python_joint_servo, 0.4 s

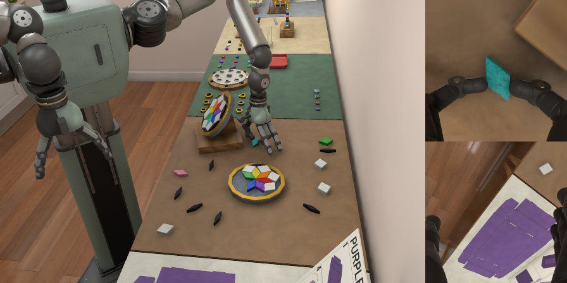R joints 135 29 -110 126 -69 33 97, 398 -103 328, 0 0 -100, 0 100 0, 126, tips 0 -75 145, 23 74 147, 0 74 147, -23 74 147. L joints 61 111 -107 118 -40 -3 98, 210 522 8, 9 -12 -99, -99 -14 -7, 21, tips 0 22 128, 23 -94 136, 0 -16 130, -23 -94 136. Torso joints 812. Base. Camera 1191 -153 851, -73 37 -57, 50 86 -8
right.servo_j([2.360, 0.507, -1.926, 2.207, -1.197, 0.578, 1.687])
right.gripper.move(0.126)
right.move_thumb(0.000, -0.075, 0.145)
right.move_index(0.023, 0.074, 0.147)
right.move_middle(0.000, 0.074, 0.147)
right.move_ring(-0.023, 0.074, 0.147)
left.servo_j([1.066, 1.939, -1.875, 2.063, -0.694, -0.054, 1.718])
left.gripper.move(0.021)
left.move_thumb(0.000, 0.022, 0.128)
left.move_index(0.023, -0.094, 0.136)
left.move_middle(0.000, -0.016, 0.130)
left.move_ring(-0.023, -0.094, 0.136)
torso.move(0.812)
base.move(0.000, 0.000, 0.000)

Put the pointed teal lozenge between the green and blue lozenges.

right.servo_j([2.360, 0.507, -1.927, 2.205, -1.197, 0.578, 1.685])
left.servo_j([1.061, 1.948, -1.677, 2.114, -0.897, 0.006, 1.624])
left.gripper.move(0.005)
left.move_thumb(0.000, 0.019, 0.128)
left.move_index(0.023, -0.091, 0.138)
left.move_middle(0.000, -0.012, 0.129)
left.move_ring(-0.023, -0.086, 0.140)
